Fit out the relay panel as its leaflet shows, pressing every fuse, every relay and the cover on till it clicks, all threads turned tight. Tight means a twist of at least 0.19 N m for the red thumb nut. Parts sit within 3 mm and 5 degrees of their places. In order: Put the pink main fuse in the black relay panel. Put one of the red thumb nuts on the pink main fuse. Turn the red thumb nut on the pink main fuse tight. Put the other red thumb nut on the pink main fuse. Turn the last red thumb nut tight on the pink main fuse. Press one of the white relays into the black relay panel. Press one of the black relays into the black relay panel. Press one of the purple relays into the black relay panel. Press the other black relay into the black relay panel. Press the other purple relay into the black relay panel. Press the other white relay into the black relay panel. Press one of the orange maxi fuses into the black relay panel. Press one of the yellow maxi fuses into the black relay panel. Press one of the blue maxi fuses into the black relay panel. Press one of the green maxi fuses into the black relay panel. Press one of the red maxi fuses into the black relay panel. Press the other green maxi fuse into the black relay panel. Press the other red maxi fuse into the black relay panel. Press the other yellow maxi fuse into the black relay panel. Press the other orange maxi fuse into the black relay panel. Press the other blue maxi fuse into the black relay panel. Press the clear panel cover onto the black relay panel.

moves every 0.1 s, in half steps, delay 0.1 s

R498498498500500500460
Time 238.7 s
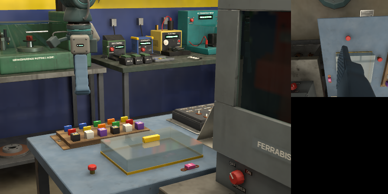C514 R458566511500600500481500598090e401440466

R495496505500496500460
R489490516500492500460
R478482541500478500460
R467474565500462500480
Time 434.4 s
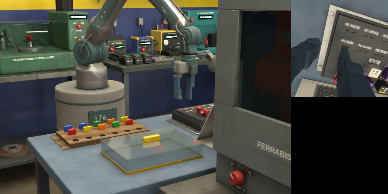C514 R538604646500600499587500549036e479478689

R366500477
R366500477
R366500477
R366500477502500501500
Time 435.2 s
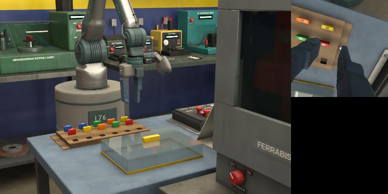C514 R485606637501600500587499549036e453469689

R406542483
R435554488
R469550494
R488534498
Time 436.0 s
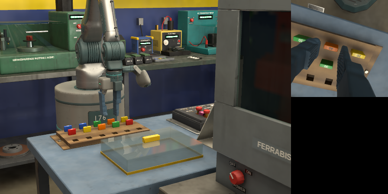C514 R470617634500600500587500549036e451472680

hold
hold
hold
R502498501
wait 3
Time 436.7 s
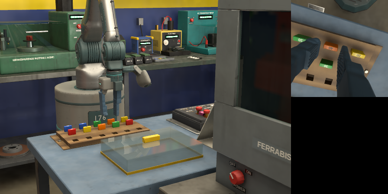C514 R471617634499600500587500549036e452472680

R499504502
R497512501
R497526501
R497534501
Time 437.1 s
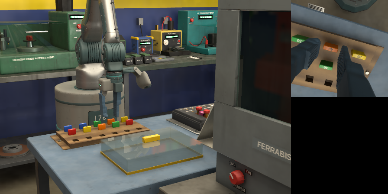C514 R470620634499600500587500549036e452474678

R497532501
R497522501498500499464
R497510501
hold
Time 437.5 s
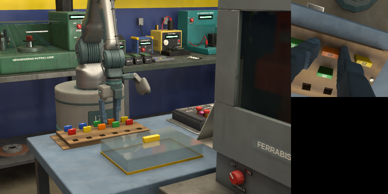C514 R470626634500600500587500549035e454476673

hold
R501498503
hold
R501494503
R501472503
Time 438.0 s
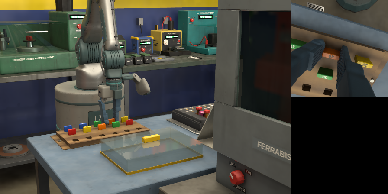C514 R470626633500600499587500549028e454476673

R501444503
R510420506
R525410509
R558416519
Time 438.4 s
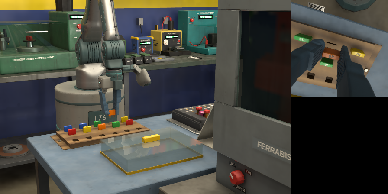C514 R472612634500600499587501549028e450470685

R591432531
R616458539
R628480543
R629494544
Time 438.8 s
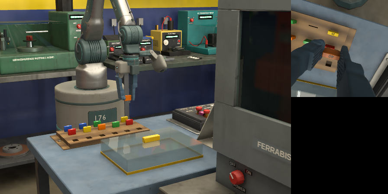C514 R493602641499600499587502549028e455468693

R632498543
R629500544
R631500545
R629500544
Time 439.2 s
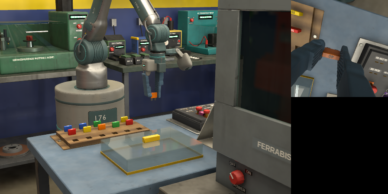C514 R519602649499600499587502549028e468471694

R630500542
R629502544
R629502544
R629500544
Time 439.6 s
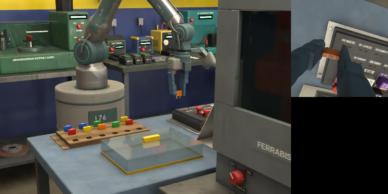C514 R545602658499600499587501549028e482478695

R628500543
R628500543
R628502543
R626506542
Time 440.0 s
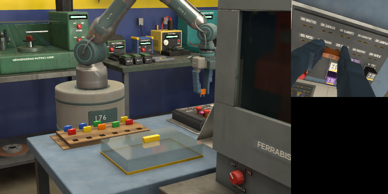C514 R571602667499600499587501549028e497487697

R620516540
R599530533
R573542525
R539542513
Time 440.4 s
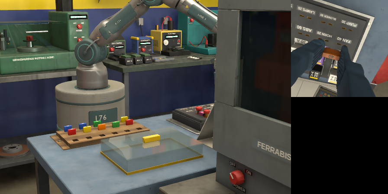C514 R592607673499600500587501549028e511501698

R516532504
R502516501
hold
hold
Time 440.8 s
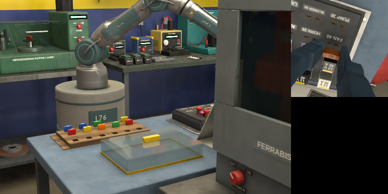C514 R594612674500600500587500549028e513504698

hold
hold
hold
R496496500
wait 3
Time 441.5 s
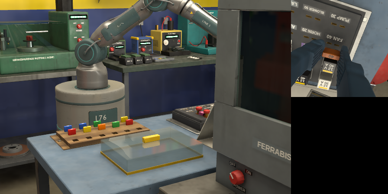C514 R594612674500600500587500549028e513503698

hold
R495500504
R491502508
R491504508
R494506506
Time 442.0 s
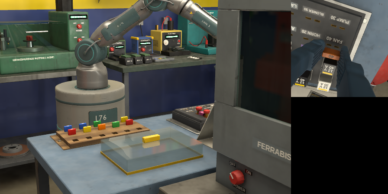C514 R594613675500600500587500549028e513503698

R496508502
R497510501
R497508501
R497510501
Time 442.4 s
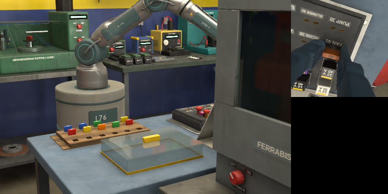C514 R594615675500600500587500549028e514504698

R497510501
R497514501
R497516501
R497516501
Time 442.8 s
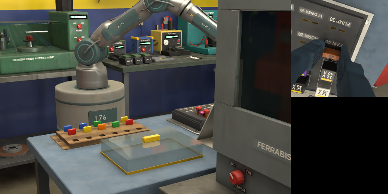C514 R593616675500600499587500549028e514505698

R497520501
R497524501
R497522501
hold
